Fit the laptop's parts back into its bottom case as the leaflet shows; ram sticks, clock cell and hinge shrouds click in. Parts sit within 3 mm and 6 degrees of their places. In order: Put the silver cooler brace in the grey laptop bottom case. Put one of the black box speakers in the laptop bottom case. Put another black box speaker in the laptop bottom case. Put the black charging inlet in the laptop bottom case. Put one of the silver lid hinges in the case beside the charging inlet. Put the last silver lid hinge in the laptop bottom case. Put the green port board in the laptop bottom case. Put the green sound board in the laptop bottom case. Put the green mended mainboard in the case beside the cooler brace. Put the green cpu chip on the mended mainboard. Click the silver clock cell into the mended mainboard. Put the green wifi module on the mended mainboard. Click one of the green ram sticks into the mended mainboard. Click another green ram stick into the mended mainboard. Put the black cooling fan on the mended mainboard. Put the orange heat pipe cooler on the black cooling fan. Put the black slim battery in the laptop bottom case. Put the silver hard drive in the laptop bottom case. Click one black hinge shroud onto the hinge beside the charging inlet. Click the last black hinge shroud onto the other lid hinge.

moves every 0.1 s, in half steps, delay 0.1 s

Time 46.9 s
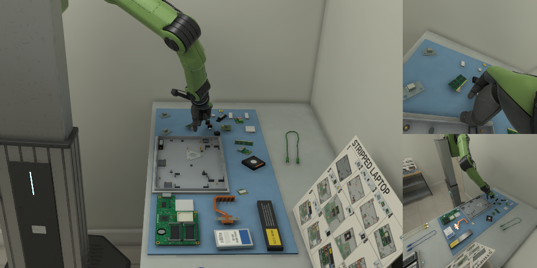C529 R505731684493600498528504596018t515524625i515570626m506544574r490540566e492622626

B550501523
B541501519
B532501515
B521501510
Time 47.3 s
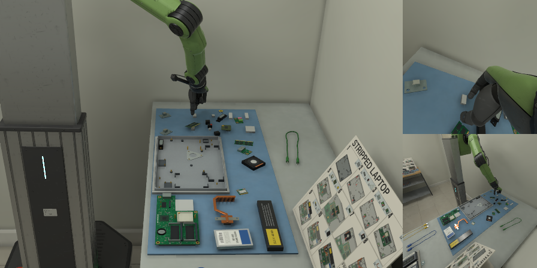C529 R501731713494600497522504598018t515524625i515570626m506544574r490540566e492622651

B510500503
R500498494
hold
hold
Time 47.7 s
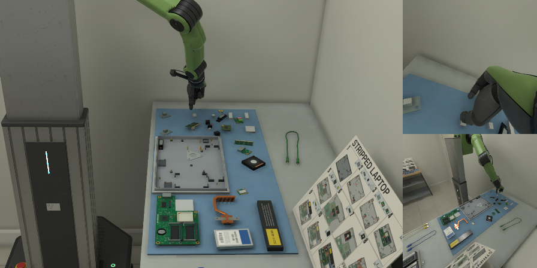C529 R501731718494600497520504598018t515524625i515570626m506544574r490540566e492622654

hold
hold
hold
hold
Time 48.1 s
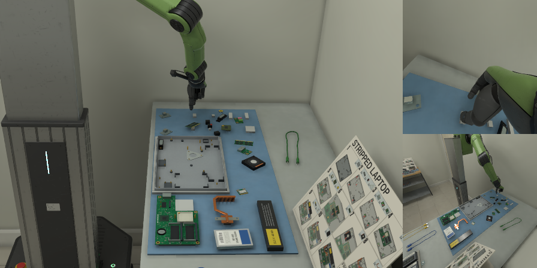C529 R501731717494600497520504598018t515524625i515570626m506544574r490540566e492622654

R519494513502504500500
R541490526504510498500
R569488527504520498500
R589488516502528498500
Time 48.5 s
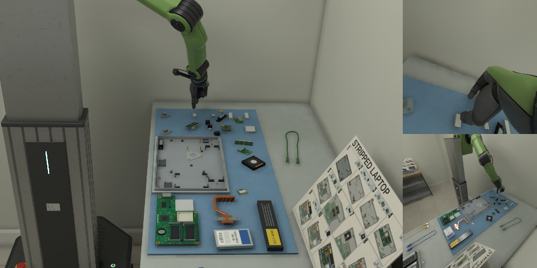C529 R505730720494600499524502597018t515524625i515570626m506544574r490540566e493622656

R595492489498532496500
R586500462494532496500
R564500453492526496500
R544498464494516496500
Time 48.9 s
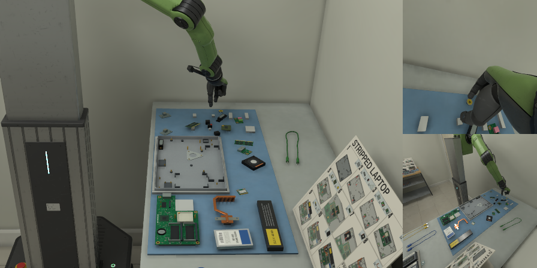C529 R523728719496600499544503590018t515524625i515570626m506544574r490540566e495621660

R523498481496506498500
hold
hold
hold
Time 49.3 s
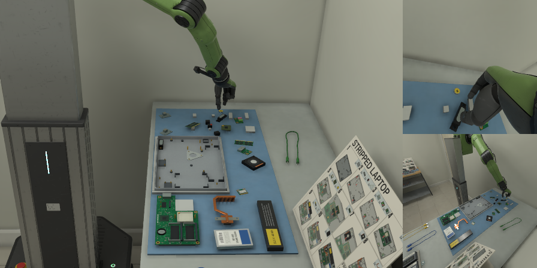C529 R530728714497600497550505586018t515524625i515570626m506544574r490540566e495619660

R498502500
R498510500e500510500
R500518500e502518500
R500516500e502516502
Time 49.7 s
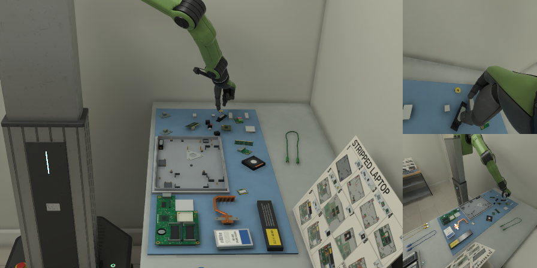C529 R529730713497600496550505586018t515524625i515570626m506544574r490540566e495622660

hold
hold
hold
R498506494
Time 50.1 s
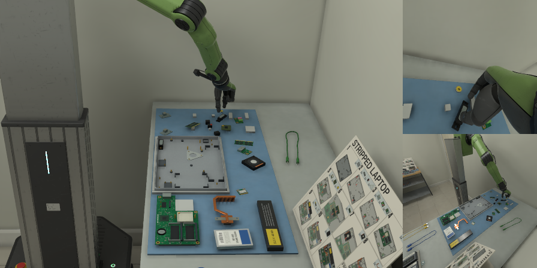C529 R529731713497600496550505586018t515524625i515570626m506544574r490540566e495622660

R501514488502500500500
R501520488504502500500
R500522494504502498500
R498520498502500496500
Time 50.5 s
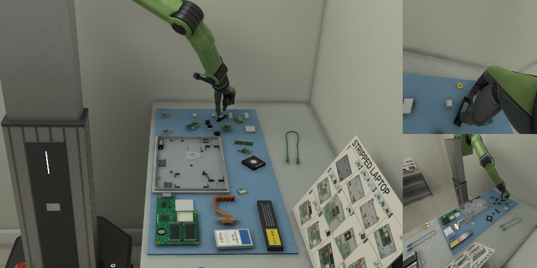C529 R530734711497600498551503586018t515524625i515570626m506544574r490540566e493625658

R498514500502500496500
R498508500
hold
hold
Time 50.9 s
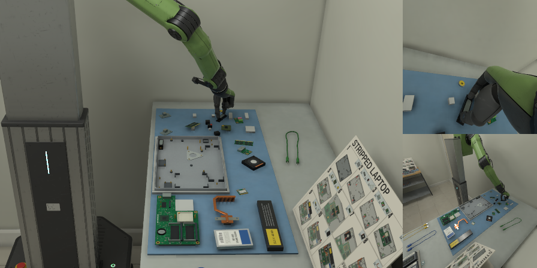C529 R529737711499600499551501586018t515524625i515570626m506544574r490540566e491630657

R500500500
hold
hold
R500502500
Ri500500499
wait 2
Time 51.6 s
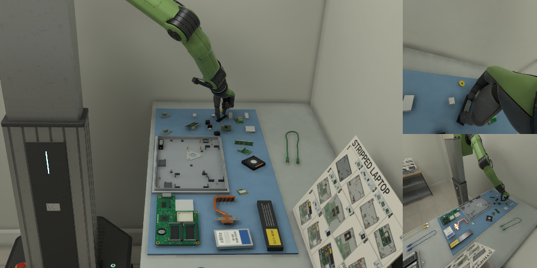C529 R529737712499600500551501586018t515524625i515570625m506544574r490540566e491630657

hold
Rt500505500i500498501
Rt500506500
Rt500506499i500496500
Rt500505500i500494500
Rt500501500i500494500
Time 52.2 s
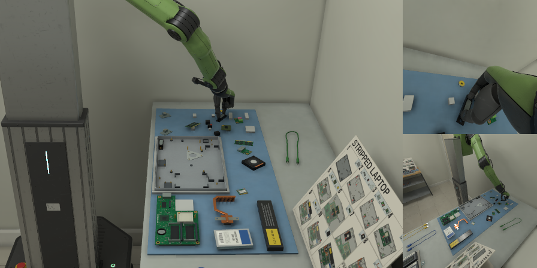C529 R529737712499600500551501586013t515527625i515567626m506544574r490540566e491630657

Rt500502499i500498499
Rt501507498i501495498m500500499r500500499
Rt501511497i501491497m500500497r500500497
Rt501513497i501489497
R500496498m500500497r500500497
R500488498498500502500m500500497r500500497
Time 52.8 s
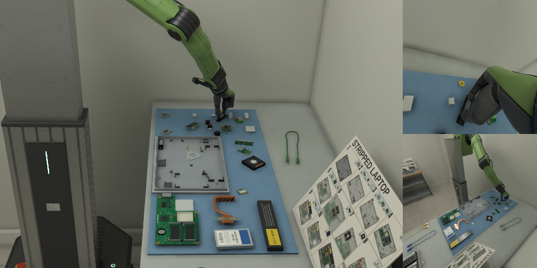C529 R529737712499600500551501586013t515527625i515567625m506544572r490541563e491630657

R502478500498500504500m500500497
R500470502496498508500m500500497r500500497
R500464500494498510500
R500466502494498510500m500500497r500501497
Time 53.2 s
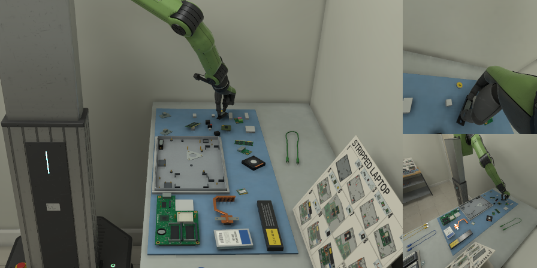C529 R530733711496600498551504586013t515527625i515567625m506544568r490541560e494625658

R500478502
Rm500500497r500501498
hold
Rm500501498r500501499
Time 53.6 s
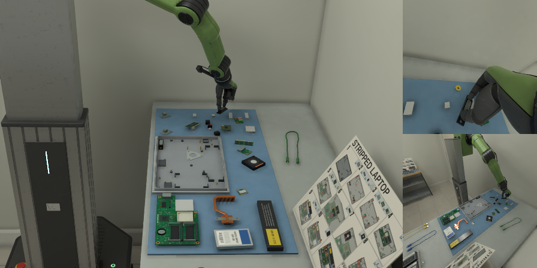C529 R530728712492600495550509586013t515527625i515567625m506544565r490542557e498618661

hold
hold
B500500495
B500500481
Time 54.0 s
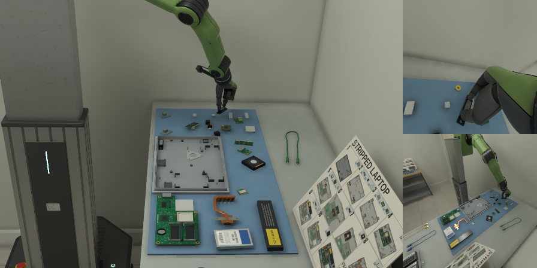C529 R530728711492600495550509586014t515527625i515567625m506545563r490543556e497618661

R500500498 B500500462
R500500494500500500500 B500500448
B500500444
B500500449
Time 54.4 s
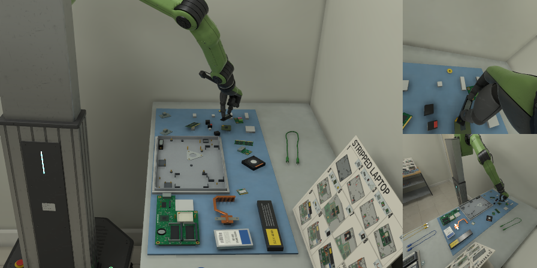C529 R535728690491599495561509579014t515527625i515567625m506545563r490543556e496618645

B500500464
B500500484
R500498506 B496500499
B489500506
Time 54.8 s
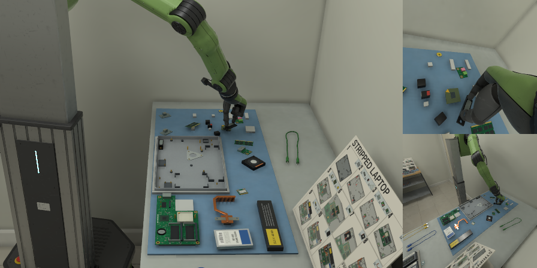C529 R536728680491600496566509575014t515527625i515567625m506545563r490543556e495618637

B480500508
B472500510
B465500512
B458499515
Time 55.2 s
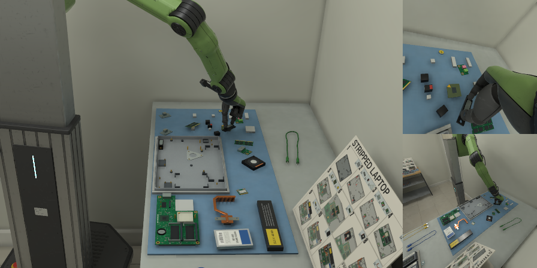C529 R534728673491600496564509577014t515527625i515567625m506545563r490543556e494618629

B451499518
B445499520
B440499520
R498498498 B436499523
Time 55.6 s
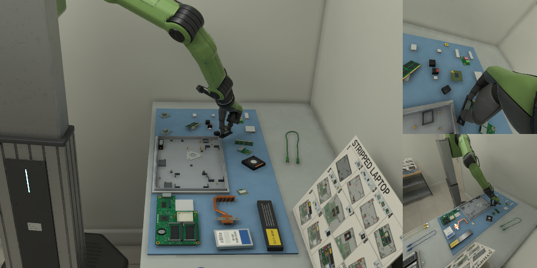C529 R531728662491599495560509580014t515527625i515567625m506545563r490543556e493618618

B432498524
B429498526
B428498524
B427498524
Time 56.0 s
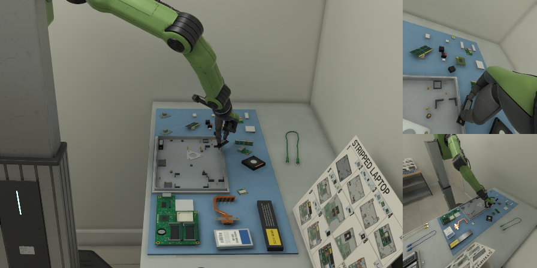C529 R527728642492599495553509584014t515527625i515567625m506545563r490543556e493617593

B427498525
B427498525
B429498524
B433499523
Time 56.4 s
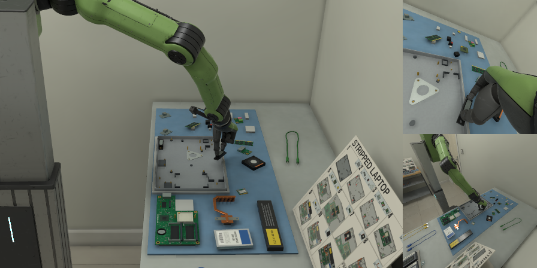C529 R525728625492600494547509588014t515527625i515567625m506545563r490543556e494617577

B437499521
B441499521
B447499520
B453499517
